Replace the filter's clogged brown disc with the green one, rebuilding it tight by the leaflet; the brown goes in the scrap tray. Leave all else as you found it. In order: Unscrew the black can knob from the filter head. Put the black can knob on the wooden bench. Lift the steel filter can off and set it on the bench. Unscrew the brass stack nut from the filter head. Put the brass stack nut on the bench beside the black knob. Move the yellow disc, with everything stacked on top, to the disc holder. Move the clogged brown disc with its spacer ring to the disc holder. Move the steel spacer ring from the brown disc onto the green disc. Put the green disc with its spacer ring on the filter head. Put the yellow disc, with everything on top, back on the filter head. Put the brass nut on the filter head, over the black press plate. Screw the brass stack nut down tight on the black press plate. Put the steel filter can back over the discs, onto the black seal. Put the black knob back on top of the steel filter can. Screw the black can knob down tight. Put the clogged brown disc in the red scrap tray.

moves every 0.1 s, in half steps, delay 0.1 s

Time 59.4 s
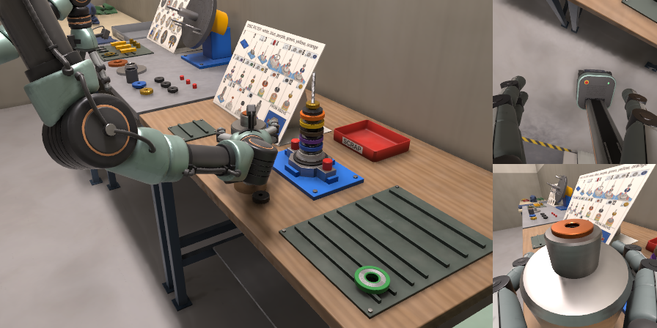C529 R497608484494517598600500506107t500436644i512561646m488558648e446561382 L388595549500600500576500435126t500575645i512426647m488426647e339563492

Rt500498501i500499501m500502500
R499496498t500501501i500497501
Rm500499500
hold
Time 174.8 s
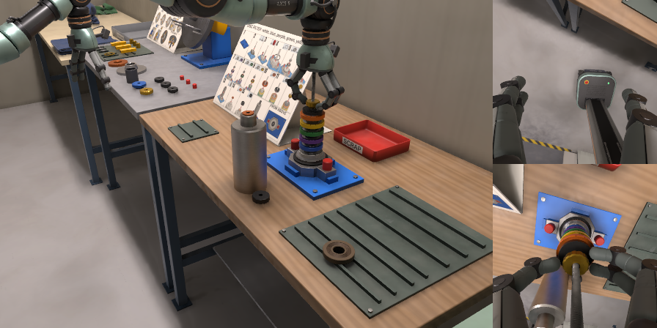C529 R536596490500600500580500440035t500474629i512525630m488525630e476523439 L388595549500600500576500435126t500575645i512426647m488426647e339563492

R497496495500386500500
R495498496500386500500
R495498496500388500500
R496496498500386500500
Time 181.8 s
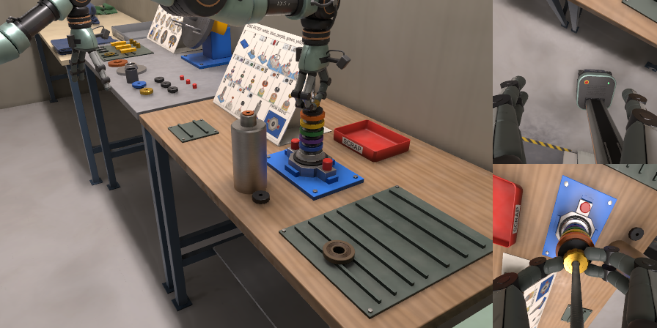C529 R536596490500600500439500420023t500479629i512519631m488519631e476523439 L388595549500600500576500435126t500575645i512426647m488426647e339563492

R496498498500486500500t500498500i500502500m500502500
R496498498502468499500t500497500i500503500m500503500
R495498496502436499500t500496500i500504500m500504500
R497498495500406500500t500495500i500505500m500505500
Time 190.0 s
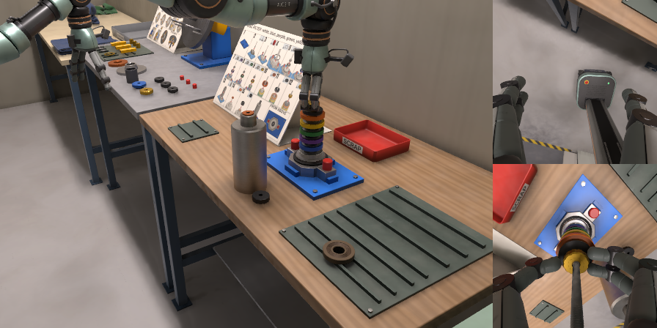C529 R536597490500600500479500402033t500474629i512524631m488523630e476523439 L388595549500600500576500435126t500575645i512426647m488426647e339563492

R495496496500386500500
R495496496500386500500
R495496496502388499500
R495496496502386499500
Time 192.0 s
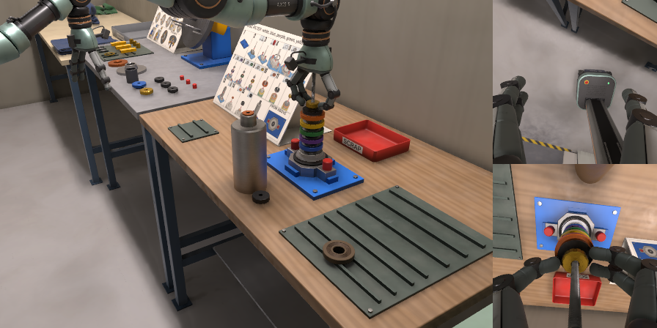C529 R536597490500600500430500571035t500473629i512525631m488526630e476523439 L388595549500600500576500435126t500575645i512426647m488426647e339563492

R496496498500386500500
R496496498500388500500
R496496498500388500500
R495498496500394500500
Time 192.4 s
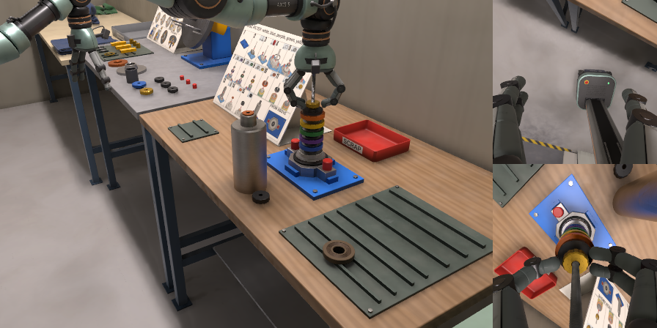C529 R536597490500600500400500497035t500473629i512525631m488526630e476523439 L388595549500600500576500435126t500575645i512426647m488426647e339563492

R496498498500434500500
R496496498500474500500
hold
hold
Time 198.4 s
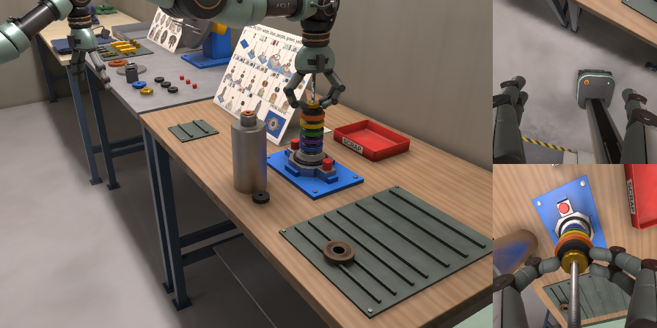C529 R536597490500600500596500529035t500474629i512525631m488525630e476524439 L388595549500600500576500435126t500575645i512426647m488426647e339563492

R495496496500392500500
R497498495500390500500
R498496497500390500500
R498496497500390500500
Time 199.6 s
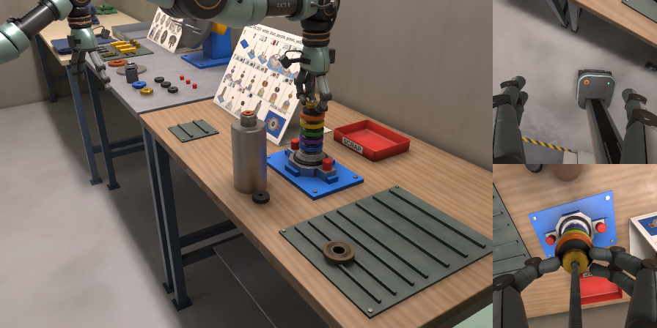C529 R536597490500600500469500595035t500474629i512525631m488525630e476524439 L388595549500600500576500435126t500575645i512426647m488426647e339563492

Rt500505500i500495500m500495500
Ri500495500
R495496496500504500500t500498500i500495500m500495500
R495496496500514500500t500498500i500499500m500500501
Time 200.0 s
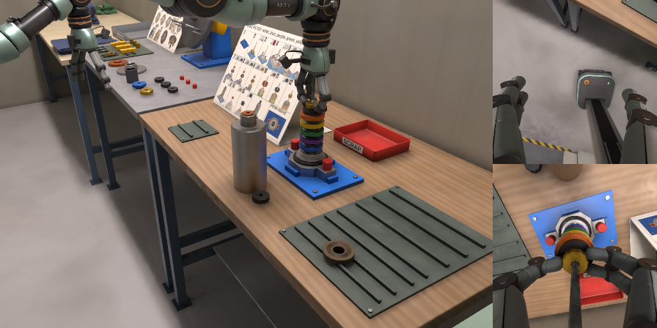C529 R536597490500600500470500596027t500477630i512521631m488521630e476523439 L388595549500600500576500435126t500575645i512426647m488426647e339563492

R495498496500530500500t500506497i500495497m500495498
R495498496500562500500t500513494i500490495m500491495
R495496496500592500500t500509495i500493496m500493496
R496496498500606500500t500509496i500493497m500493497
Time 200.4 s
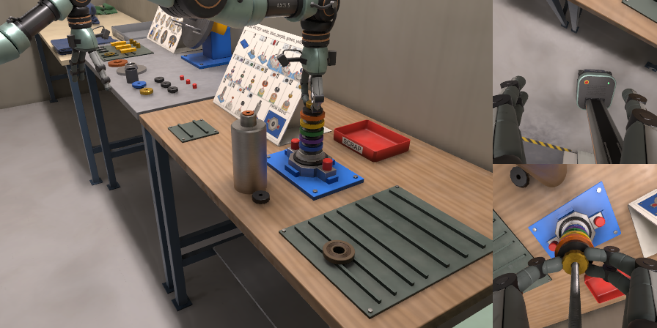C529 R536597490500600500504500600024t500478628i512518630m488519630e476523439 L388595549500600500576500435126t500575645i512426647m488426647e339563492

R496496498500610500500t500510495i500492496m500492496
R496494498501612497500t500512494i500490495m500490495
R496496498499612498500t500513493i500489495m500489495
R496496498500612500500t500514492i500488494m500488494
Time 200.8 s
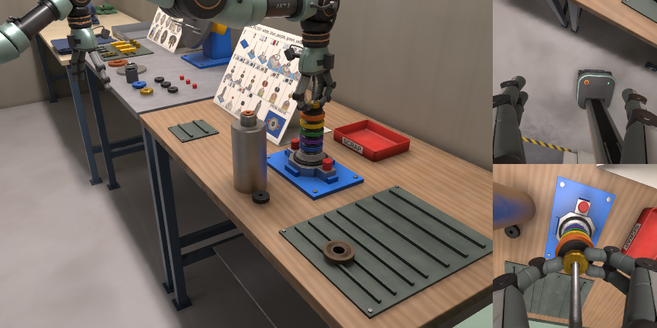C529 R535597490500600500574500567023t500479628i512518629m488519630e476523439 L388595549500600500576500435126t500575645i512426647m488426647e339563492

R496494498500612500500t500515492
R496494498502610499500t500517492i500486494m500486494
R496494498500612500500t500516492
R496494498500612500500
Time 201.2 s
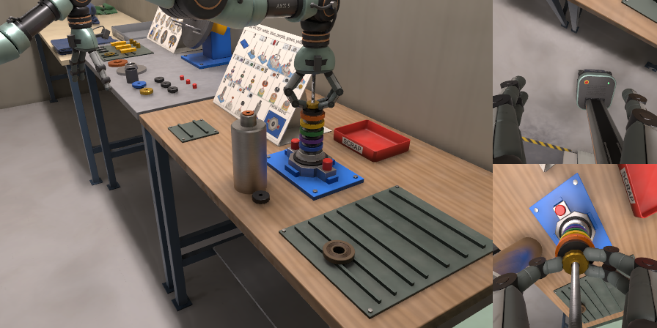C529 R535597490500600500600500492022t500479628i512518630m488518630e476524439 L388595549500600500576500435126t500575645i512426647m488426647e339563492

R496496498500610500500t500515492i500487494m500487494
R496496498499610498500t500514493i500488495m500488495
R496496498500610500500t500513493i500489495m500489495
R496496498500610500500t500512494
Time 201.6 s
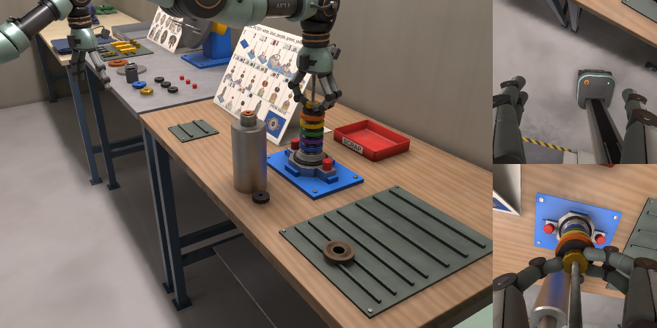C529 R535597490500600500563500422022t500479629i512518630m488518630e476523439 L388595549500600500576500435126t500575645i512426647m488426647e339563492

R496496498500604500500i500489495m500489495
R495496496500568500500i500490496
R493496497t500511495i500492497m500489495
R493496497500506500500i500493497
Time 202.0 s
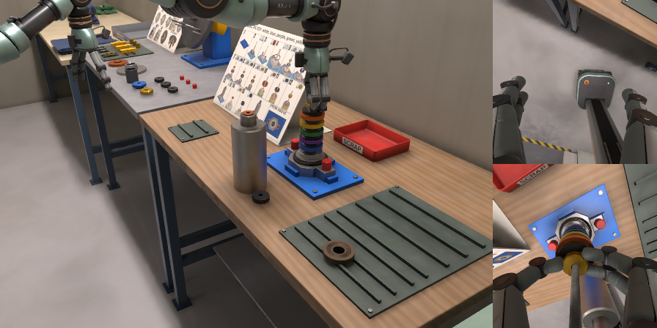C529 R536597490500600500509500400022t500479629i512516630m488519630e476523439 L389595549500600500576500435126t500575645i512426647m488426647e339563492

Rt500510495m500490495
Ri500494497m500490496
Rt500508497i500495498m500492497
Rt500503499i500498499m500497499
R493496497500498500500t500499500i500501500m500501500
Rt500498500i500502500m500502500
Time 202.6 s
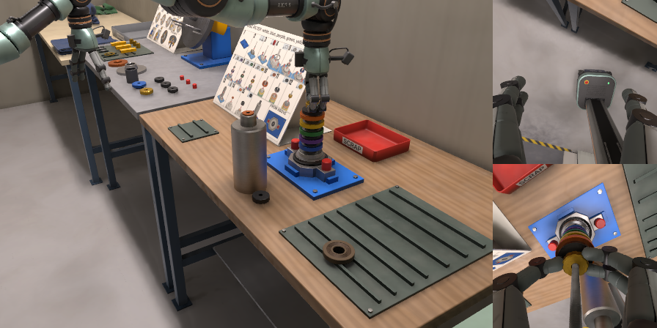C529 R536597490500600500508500400023t500479629i512517630m488520631e476523439 L388595549500600500576500435126t500575645i512426647m488426647e339563492

Rt500497500i500503500m500503500
R496488498t500496500i500504500m500504500
R496476498499502498500t500489501i500514500m500511500
R495456496t500487507i500526511m500518511
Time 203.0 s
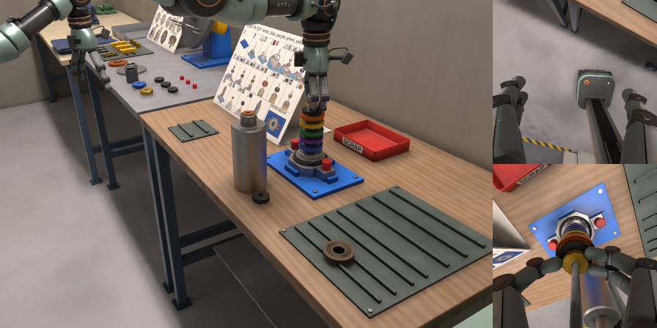C529 R536597490499600500509500400030t500475629i512521631m488523631e476523439 L388595549500600500576500435126t500575645i512426647m488426647e339563492

R495440496t500478516i500523515m500520515
R498426497t500474514i500522512m500522512
R498424497t500478508i500517506m500520506
R498424497t500487502i500512502m500514502
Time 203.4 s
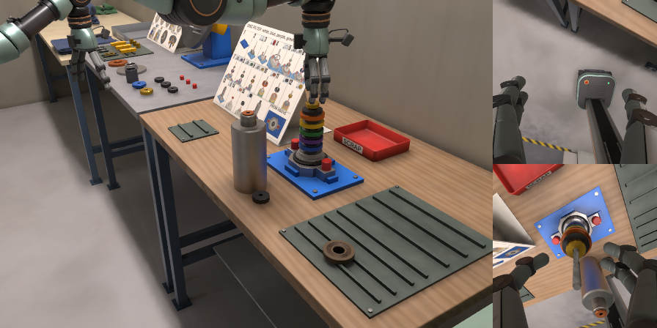C529 R535585490500600500508500400078t500452644i512548644m488546645e475526437 L388595549500600500576500435126t500575645i512426647m488426647e339563492

R498432497
R498448497
R496466498
R496484498
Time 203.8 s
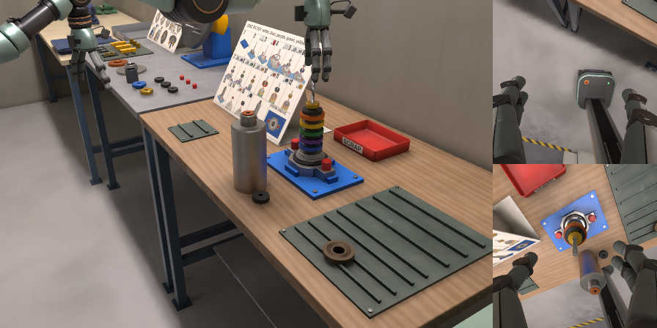C529 R535572490500600500508500400103t500439646i512559647m488559647e476525437 L388595549500600500576500435126t500575645i512426647m488426647e339563492

hold
hold
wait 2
R499498498
hold
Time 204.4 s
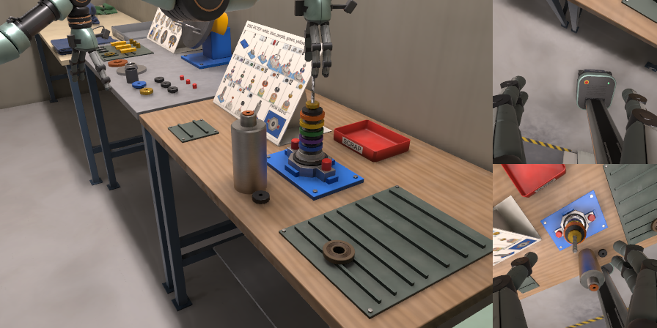C529 R535570490500600500508500400104t500439646i512559647m488560647e476524437 L388595549500600500576500435126t500575645i512426647m488426647e339563492

R499498498
hold
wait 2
R492498491504498499500
R485500481509494496500
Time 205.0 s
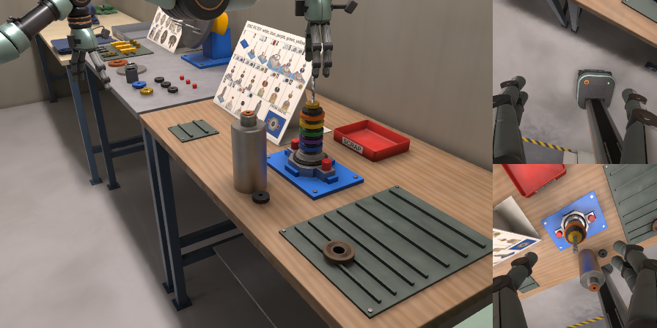C529 R536570490500600500508500400104t500439646i512559647m488560647e477524437 L388595549500600500576500435126t500575645i512426647m488426647e339563492

R475502466513490494500
R468502457517488493500
R459502448522484490500
R456504443525480487500
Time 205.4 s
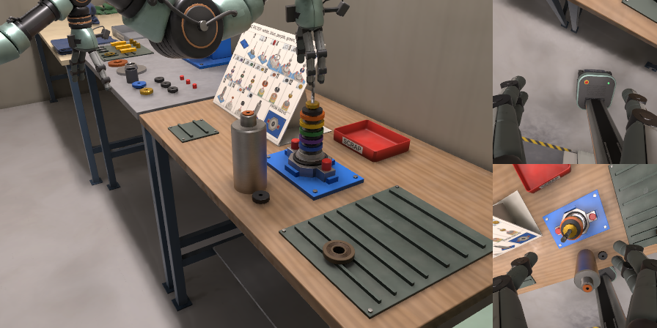C529 R530571484505599511516510402104t500439646i512559647m488560647e473537427 L388595549500600500576500435126t500575645i512426647m488426647e339563492

R451508439529476485500
R448514439533470485500
R447522440536462482500
R447530444540456480500
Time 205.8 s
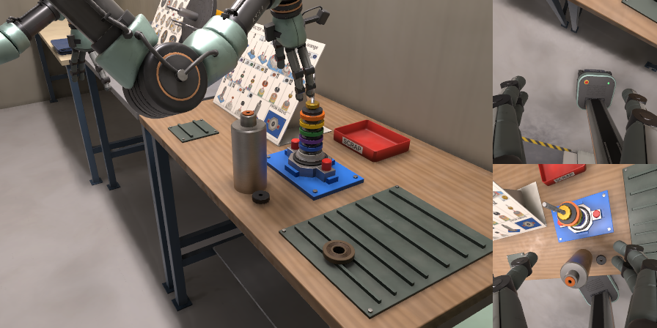C529 R520573472512593534537528411104t500439646i512560646m488560647e469550399 L388595549500600500576500435126t500575645i512426647m488426647e339563492

R452536455541454479500
R459544468541452479500
R468546481540454477500
R478546489537458477500
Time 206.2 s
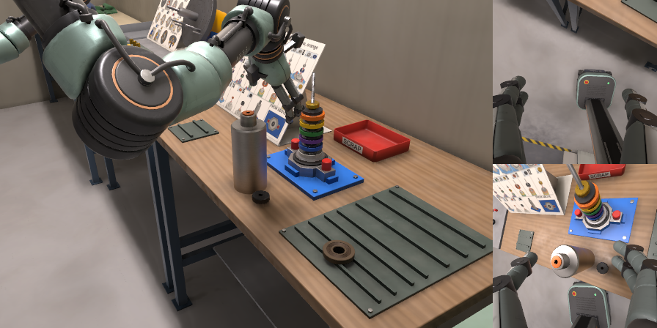C529 R510582464509577563569541440104t500439646i512560646m488560647e466544361 L388595548500600500576500435126t500575645i512426647m488426647e339563492

R483542492535464476500
R483540492532470476500
R483538492531474474500
R483536492529474475500
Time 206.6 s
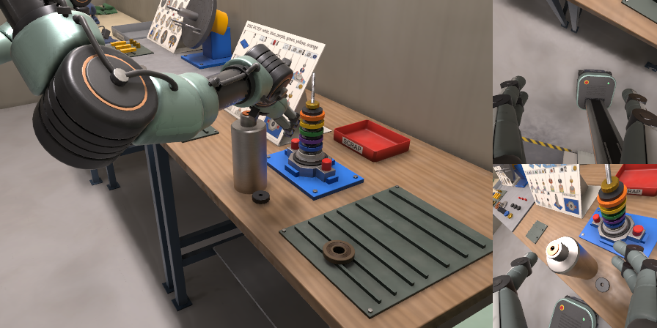C529 R506590463503559581587538469104t500439646i512560646m488560647e460541352 L389595549500600500576500435126t500575645i512426647m488426647e339563492

R483534492528476474500
R481534494530478472500
R482536495530480472500
R482536495531482471500
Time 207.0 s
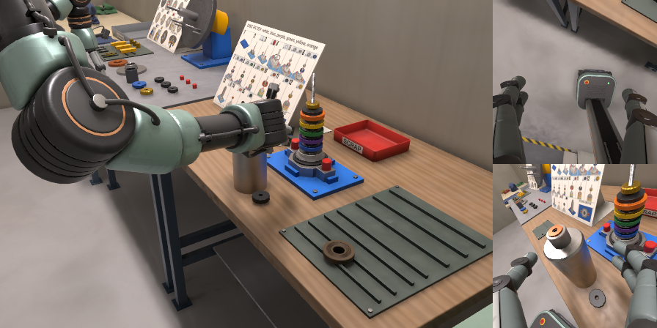C529 R503598462498541591597525491104t500439646i512560646m488560647e453546353 L388595548500600500576500435126t500575645i512426647m488426647e339563492

R482536495532484469500
R482532495530486470500
R486522497521490478500
R492512498513494487500
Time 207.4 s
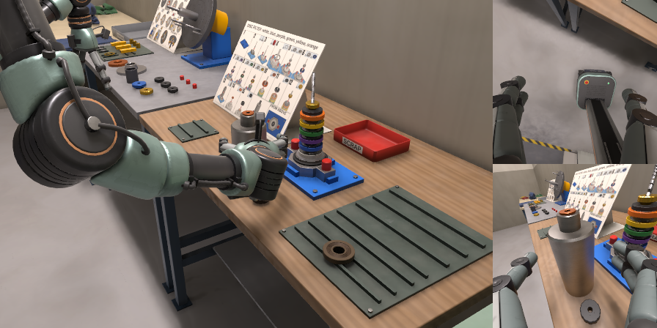C529 R499605461494521598600505505104t500439646i512560646m488560647e448553361 L388595549500600500576500435126t500575645i512426647m488426647e339563492

R494504499505498494500
hold
hold
hold
R498498511
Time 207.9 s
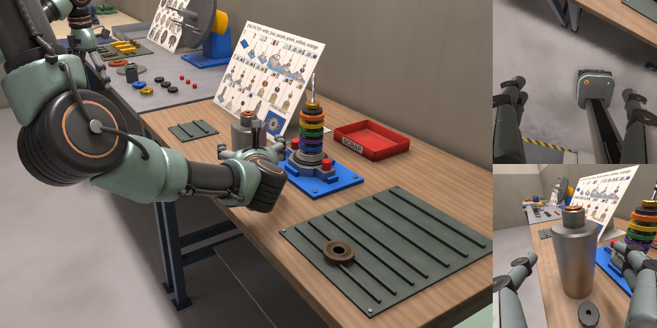C529 R499606461493517598600500507104t500439646i512560646m488560647e447555364 L388595549500600500576500435126t500575645i512426647m488426647e339563492

R496498527
R495500549
R493500568
R491500579
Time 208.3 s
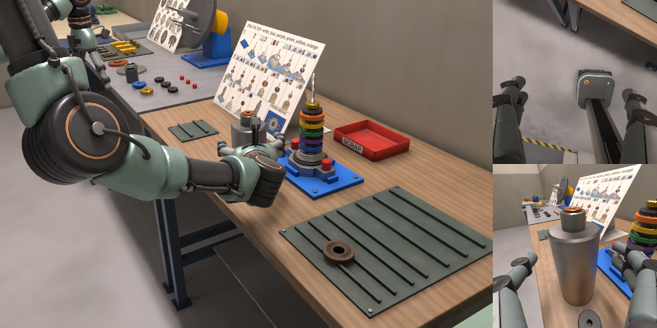C529 R499607467493517598600500507104t500439646i512560646m488560647e447557368 L388595548500600500576500435126t500575645i512426647m488426647e339563492

R492500576
R495500557
R496498537
R496498512
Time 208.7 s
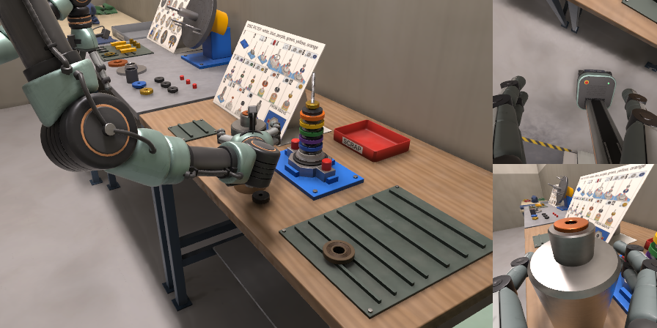C529 R498607482493517598600500507104t500439646i512560646m488560647e446560380 L388595549500600500576500435126t500575645i512426647m488426647e339563492

R497496502
hold
hold
Rt500510500i500491500m500491500
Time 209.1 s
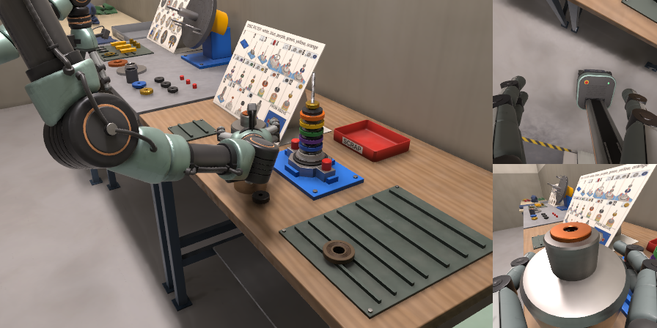C529 R497607484493517598600500507104t500439646i512560646m488560647e446561382 L388595548500600500576500435126t500575645i512426647m488426647e339563492

Rt500527501i500476501m500476501
Rt500531501m500477501
R499498498t500527500i500481501m500480501
Rt500524498i500483500m500483500
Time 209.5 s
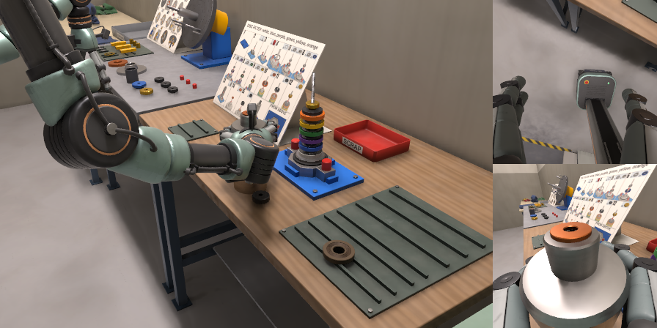C529 R497607484493517598600500507057t500465647i512539647m488539648e446561382 L388595549500600500576500435126t500575645i512426647m488426647e339563492

Rt500526495i500484501m500483500
Rt500529491i500485500m500483499
Rt500531489i500485500m500483498
Rt500532489i500484499m500483498
Rt500531489
hold
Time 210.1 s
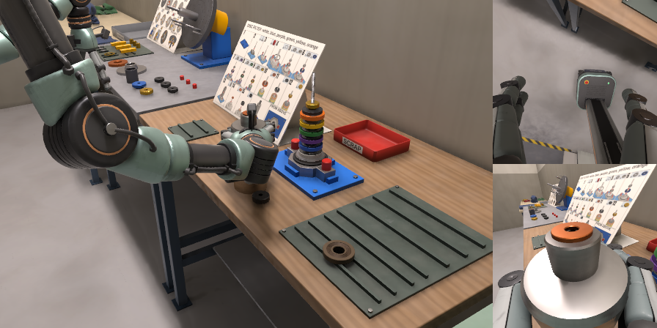C529 R497607484493517598600501507045t500469647i512532648m488529648e446561382 L388595549500600500576500435126t500575645i512426647m488426647e339563492

hold
R499490498
R499482498
R499466498
R499450498
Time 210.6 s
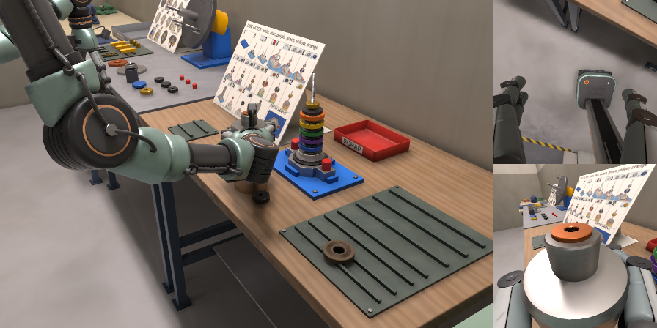C529 R497606484493517598600501507044t500470647i512532648m488529648e446561381 L389595549500600500576500435126t500575645i512426647m488426647e339563492

R496432498
R494414499
R496396501
R497388499
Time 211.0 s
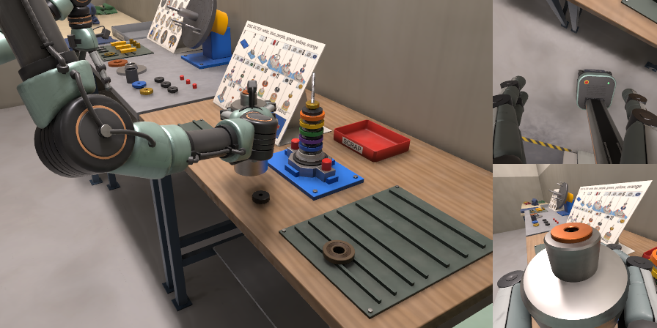C529 R497592484493517598600501507044t500470647i512532648m488529648e446559374 L389595549500600500576500435126t500575645i512426647m488426647e339563492

R497388499
R497384499
R494384499
R494384499
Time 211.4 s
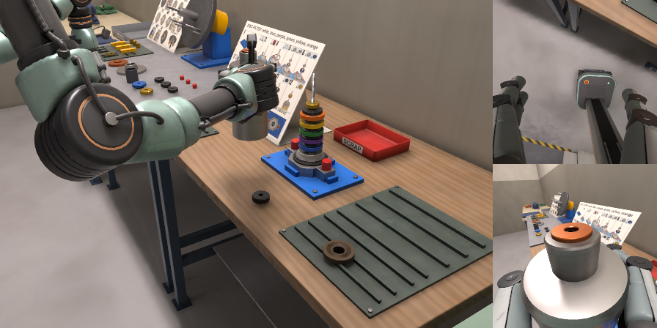C529 R498569484493517598600501507044t500470647i512532648m488529648e452554365 L389595549500600500576500435126t500575645i512426647m488426647e339563492

R497386499
R507388503
R520402508499502498500
R537416516499504498500
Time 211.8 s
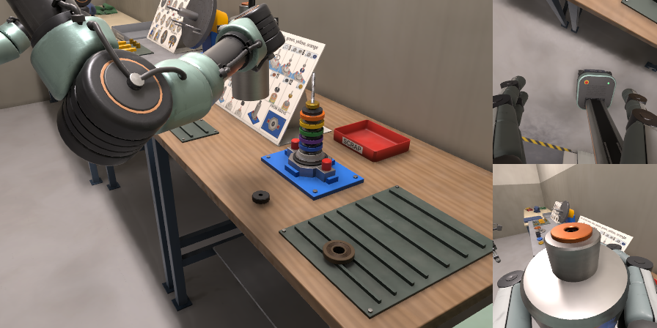C529 R499547485493517598600501507044t500470647i512532648m488529648e463544358 L389595548500600500576500435126t500575645i512426647m488426647e339563492

R559438523497506499500
R575456528496508498500
R586474533497510499500
R590484535497510499500
